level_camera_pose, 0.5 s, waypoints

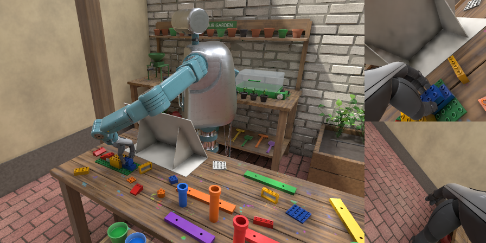R 90 436 1891, 0 100 0, -94 0 34, 96, tips 15 -12 123, 21 106 124, 4 106 125. L -275 602 956, 1 100 0, -54 0 -84, 25, tips 15 -26 124, 24 -66 125, 6 -66 125. Base. Camera 654, -1 40 92, 100 2 0
R523609723500600500406500534096t500500500i500500500m500500500 L431650489501600500446500416025t500500500i500500500m500500500 B500500500

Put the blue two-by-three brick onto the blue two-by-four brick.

R522609723 L431651489501600500446500416010t504463484i497519493m499519492
